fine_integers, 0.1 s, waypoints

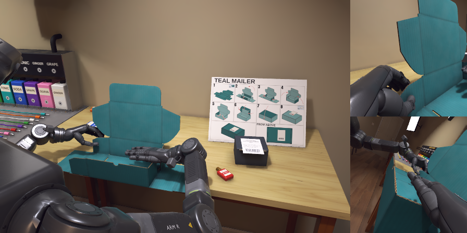R 500 47 17, -21 44 -87, 1 89 45, 27, tips 57 103 74, 26 141 100, 5 150 106, -17 145 97, -40 123 85. L 521 315 52, 32 -69 -65, -89 3 -46, 14, tips 18 -43 119, 21 -68 124, 4 -77 124, -12 -87 121, -27 -89 109. Base. Camera -130 -514 608, 76 51 -40, 55 -84 -2
50031,4709,1747,601,-28507,-6832,2750,5719,10330,7377,2611,14149,9964,456,15011,10625,-1748,14505,9698,-3987,12294,8505,52139,31459,5208,16730,-20998,12008,1413,1781,-4342,11860,2071,-6827,12433,419,-7684,12411,-1244,-8710,12141,-2737,-8930,10905,0,0,0

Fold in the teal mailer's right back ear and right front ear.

49970,4691,1065,548,-28151,-6812,2816,5436,10424,7486,2631,14376,9655,456,15319,10215,-1740,14535,9785,-3993,12291,8510,51122,34054,5273,17440,-19731,10048,4357,1518,-1507,12439,2072,-7967,12535,419,-8023,12513,-1243,-8214,12141,-2737,-8384,10906,37,8,0
